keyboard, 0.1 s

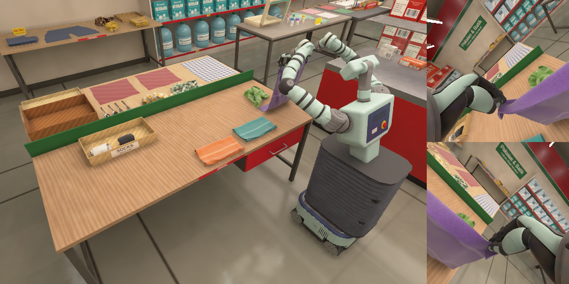R 626 679 1703, -11 98 14, -57 -18 80, 0, tips 13 32 105, 19 43 106, 4 42 106. L 445 679 1571, -13 98 12, 72 18 -67, 0, tips 12 -42 101, 19 -40 103, 4 -46 105. Base. Camera 1814, 0 64 77, 100 0 0

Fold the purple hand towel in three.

R> d5 f6 s6 k1 l1 L> d4 f6 s6 l1
